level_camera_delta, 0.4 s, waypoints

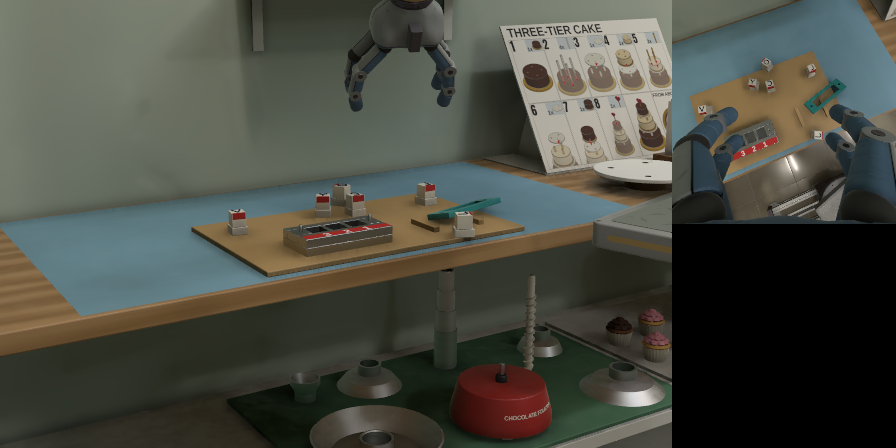R 83 165 1320, -7 85 52, 99 -2 15, 103, tips 18 -59 147, 18 59 147, -18 59 147, -18 -59 147. Base. Camera 379, 0 26 97, 100 1 0

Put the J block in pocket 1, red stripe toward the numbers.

R516520502501502500475t500510500i500482500m500482500r500518500 B500500500
